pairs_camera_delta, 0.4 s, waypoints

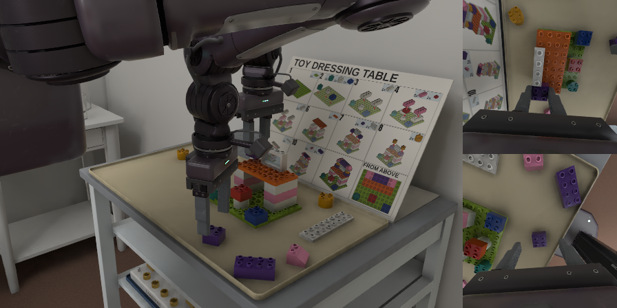R -30 109 752, 0 93 36, -38 33 -87, 74. L 54 -16 931, 0 94 35, -78 22 -58, 31. Base. Camera 422, 0 -94 -35

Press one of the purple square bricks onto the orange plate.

R: position x=+0 y=+0 z=+1 rotation rx=+0.0 ry=-0.1 rz=+0.0 | L: position x=-2 y=+1 z=+1 rotation rx=+0.5 ry=+0.0 rz=+0.1 grip=-31 | base forward=+0 left=+0 turn_left=+0.0
